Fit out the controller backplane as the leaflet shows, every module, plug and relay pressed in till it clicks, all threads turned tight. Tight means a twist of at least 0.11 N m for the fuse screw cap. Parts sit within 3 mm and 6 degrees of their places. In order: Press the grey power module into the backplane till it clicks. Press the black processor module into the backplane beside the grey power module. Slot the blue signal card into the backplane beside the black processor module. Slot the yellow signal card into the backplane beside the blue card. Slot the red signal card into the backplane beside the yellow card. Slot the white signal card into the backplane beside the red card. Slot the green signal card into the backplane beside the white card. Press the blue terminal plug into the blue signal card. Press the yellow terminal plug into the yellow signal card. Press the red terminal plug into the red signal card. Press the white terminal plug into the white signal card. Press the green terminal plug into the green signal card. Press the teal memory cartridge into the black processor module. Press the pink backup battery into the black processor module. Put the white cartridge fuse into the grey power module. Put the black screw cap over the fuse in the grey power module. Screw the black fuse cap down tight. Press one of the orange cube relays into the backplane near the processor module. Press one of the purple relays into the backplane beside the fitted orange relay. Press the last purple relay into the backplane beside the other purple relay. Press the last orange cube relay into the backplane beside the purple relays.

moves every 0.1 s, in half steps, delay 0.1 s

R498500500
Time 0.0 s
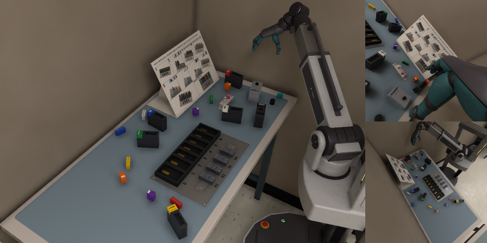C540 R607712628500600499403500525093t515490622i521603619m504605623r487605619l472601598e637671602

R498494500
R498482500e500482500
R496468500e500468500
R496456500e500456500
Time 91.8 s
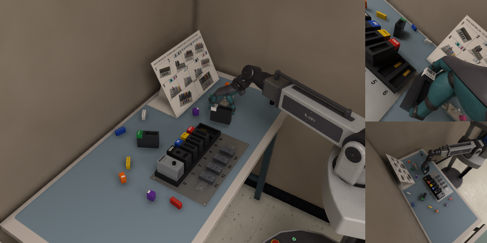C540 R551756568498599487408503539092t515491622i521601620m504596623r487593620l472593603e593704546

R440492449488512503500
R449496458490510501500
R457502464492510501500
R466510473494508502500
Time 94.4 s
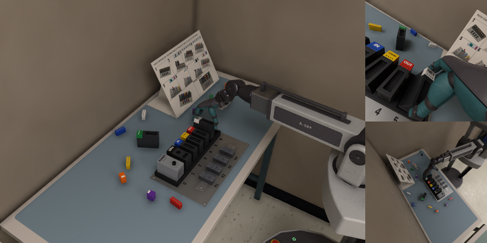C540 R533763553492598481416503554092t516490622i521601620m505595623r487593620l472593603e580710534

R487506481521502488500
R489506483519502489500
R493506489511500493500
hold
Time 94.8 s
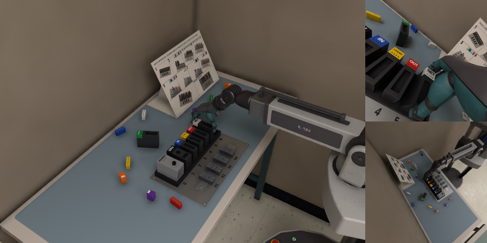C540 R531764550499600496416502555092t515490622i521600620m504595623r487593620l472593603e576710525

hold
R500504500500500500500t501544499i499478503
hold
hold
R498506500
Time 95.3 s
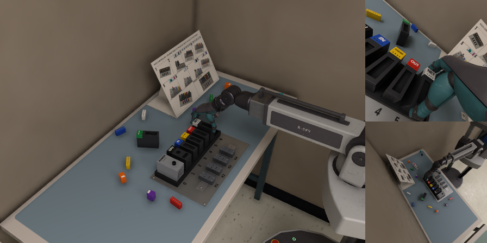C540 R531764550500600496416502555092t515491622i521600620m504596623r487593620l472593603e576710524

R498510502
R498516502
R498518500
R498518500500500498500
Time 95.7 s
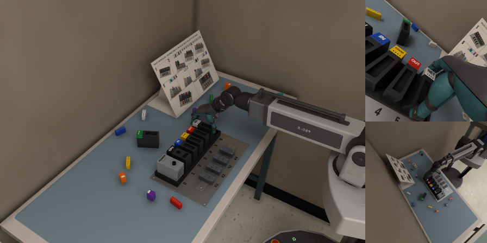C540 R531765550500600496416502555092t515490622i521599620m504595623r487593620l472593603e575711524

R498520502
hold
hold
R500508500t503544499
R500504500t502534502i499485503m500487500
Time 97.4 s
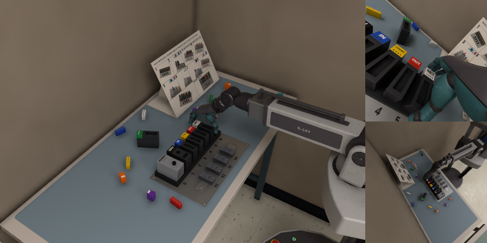C540 R531765550501600496416502555093t514481617i522610615m504611619r487609617l472607595e575712524

R480460498500494500500l500501499
R456456494500490500500
R425472488500484500500
R401488484502476502500
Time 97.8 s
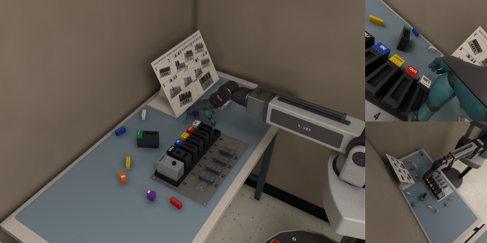C540 R526758549501600497414502551093t515483618i522610615m504612619r487613616l472608594e571705524

R391500483502474502500
R391504483502474500500
R389504483502474502500
R389504483500474502500
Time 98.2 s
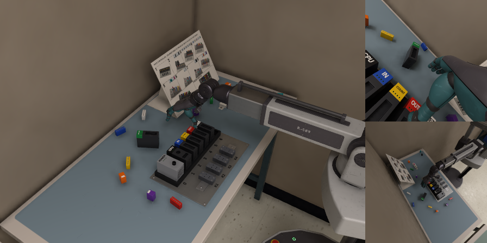C540 R504756545501600498406502534093t515483618i522610615m504612619r487613616l472608594e551704526

R395504484500474502500
R403504484502476502500
R419504487502482502500
R437502489500486502500
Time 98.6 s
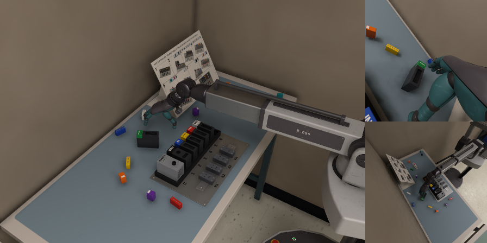C540 R481757542501600499401501516093t515483618i522610615m504612619r487613616l472608594e530705529

R456502494500490502500
R474502496500494502500
R488502499
R496500500500498500500
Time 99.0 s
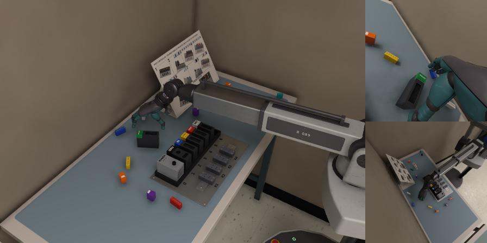C540 R471757540501600499400501508093t515483618i522610615m504612619r487613616l472608594e520705530

hold
hold
R502516504500502500500
R502534506t500502501m500499501r500497502l500493505
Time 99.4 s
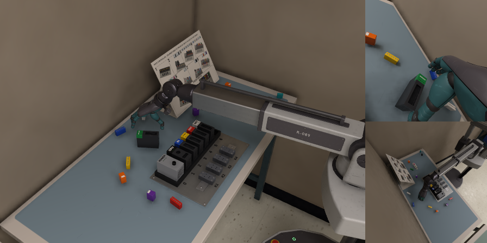C540 R470757539501600500400501507093t515483618i522610615m504612619r487613616l472608594e520705530

R500548504t500505503i500496502m500495503r500493504l500491506
R500550502
R500540500i500497502m500495503r500492502
R500524500i500498502m500495502r500493500l500497502
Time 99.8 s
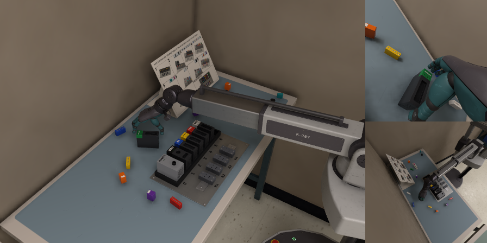C540 R471767540501600499400501507093t515487620i522608616m504608621r487607619l472600599e520713530

R500512500t500502501i500497502m500495501l500497502
Rt500503501i500499500m500495500r500496500l500496502
Rt500504501i500500499m500496500r500495500l500496502
Rt500504500m500495500r500494500l500496502
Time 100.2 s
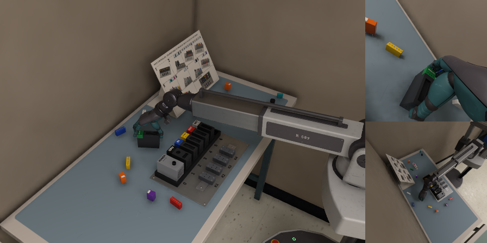C540 R471770540501600500400501507093t515490622i521606618m504602623r487600619l472597601e520716530

Rt500504500m499500500l500496502
Rt500509502i500498501m500498501r500504500l500504498
Rt500525502i499490503m500492501
Rt501541499i499482504m500486501
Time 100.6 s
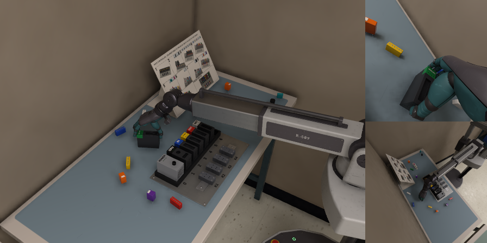C540 R471770540501600500400501507093t515493622i522607617m504602623r487595619l472593603e520716530

Rt502545497i499480504m500484501
Rm500483500
R498496502
R498492502t501544496
R500484500
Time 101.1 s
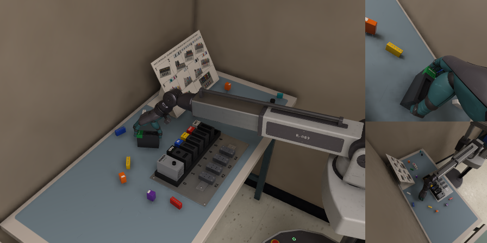C540 R470770540501600500400501507091t515496623i521604618m504601623r487600619l472598600e520716530

R502476500
R500466500
R500458500
R500462500
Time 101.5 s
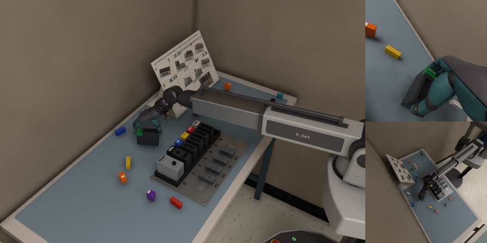C540 R471765540501600500400501507091t515496623i521604618m503601623r487600619l472598600e520712530

R500474500
R500484502
hold
hold
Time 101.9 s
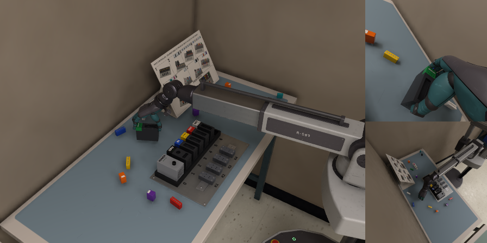C540 R471759540501600500400501507091t515496623i521604618m503601623r487600619l472598600e520707530

hold
R500488500
R500474500t501542496m502482501
R508456503500502500500
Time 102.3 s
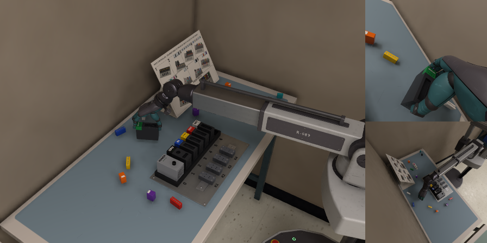C540 R471757540501600500400501507091t515496623i521604618m503601623r487600619l472598600e520706530

R521446508498504500500
R553454516494510502500
R582470527492516503500
R598478532492518501500
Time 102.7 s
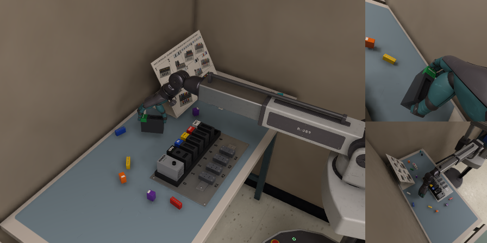C540 R479748543500600497401500513091t515496623i522604618m505602623r487600619l472598600e526698531

R598482532490520501500
R598486532490520501500
R598486532490518499500
R600484532490518499500
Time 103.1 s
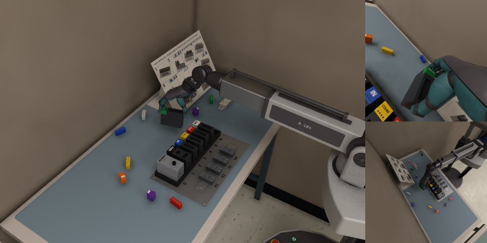C540 R500744549497599490404500528091t514496623i522604618m505602623r487600619l472598600e547695535

R600482532490520499500
R600482532488520497500
R598486532488518497500
R596492532490518497500
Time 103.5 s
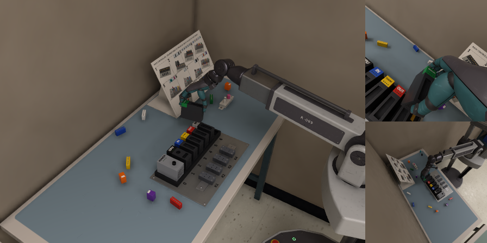C540 R522740556495598482409503541091t514496623i522604618m505602623r487600619l472598600e567692539

R588500529490516497500
R563528521492512497500
R535554515496508498500
R515562507
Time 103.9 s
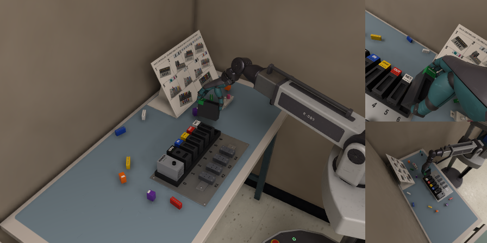C540 R539744561494597477414507551091t514496623i522604618m505602623r487600619l472598600e583693542

R504556502
R498546502
R498536500
R498526500
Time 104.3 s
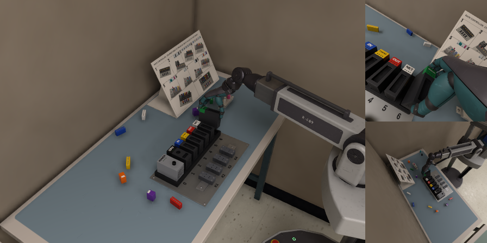C540 R540755562494597477415507551091t514496623i522604618m505602623r487600619l472598600e585703543

R498516500
R498506500t503542496m500481501
hold
hold
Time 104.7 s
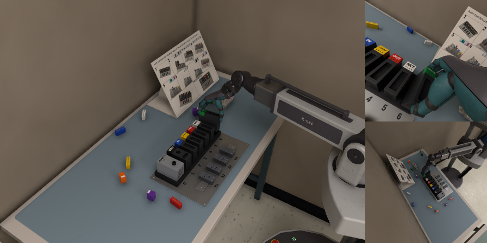C540 R540758561494597477414507551091t514496623i522604618m504602623r487600619l472598600e585706543

R498506500
R498512500500502500500
R498516500
R498514502
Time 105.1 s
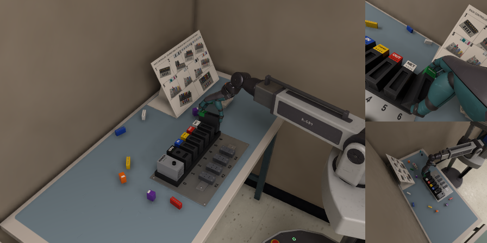C540 R540760561494597477415507552091t515496623i521604618m504601623r487600619l472598600e585708543

R497508510
R499502514502500500500
R501502508504502504500
R502504498507502507500
